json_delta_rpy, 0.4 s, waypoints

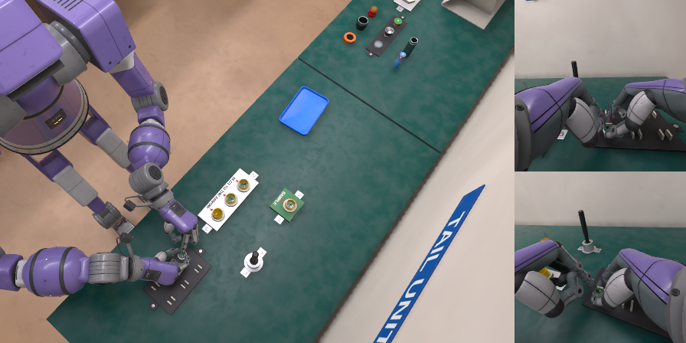R 488 -46 31, -7 63 -77, 99 10 0, 6, tips 16 32 124, 15 62 125, 7 45 64, -10 42 57. L 484 -28 51, 42 -46 -79, -90 -33 -28, 0, tips 21 -44 81, 18 -48 125, 6 -43 75, -10 -40 66. Base. Camera 730 -87 1128, -20 32 -93, 78 62 5

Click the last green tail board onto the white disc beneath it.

{"right": {"position": {"x": -0.3, "y": -0.1, "z": -1.5}, "rotation": {"roll": -0.1, "pitch": 0.1, "yaw": 0.0}, "grip": 0.00, "thumb": {"thumb_x": 0.4, "thumb_y": 9.3, "thumb_z": -2.6}, "index": {"index_x": 1.3, "index_y": -9.0, "index_z": -2.7}, "middle": {"middle_x": 0.0, "middle_y": 0.0, "middle_z": -0.1}, "ring": {"ring_x": 0.1, "ring_y": -0.8, "ring_z": 0.5}}, "left": {"position": {"x": -2.7, "y": -10.7, "z": -4.7}, "thumb": {"thumb_x": 0.0, "thumb_y": -0.1, "thumb_z": 0.1}, "index": {"index_x": -0.1, "index_y": -0.6, "index_z": 0.5}, "middle": {"middle_x": -0.1, "middle_y": 0.5, "middle_z": 0.3}, "ring": {"ring_x": 0.0, "ring_y": 0.0, "ring_z": -0.1}}, "base": {"forward": 0.0, "left": 0.1, "turn_left": 0.0}}
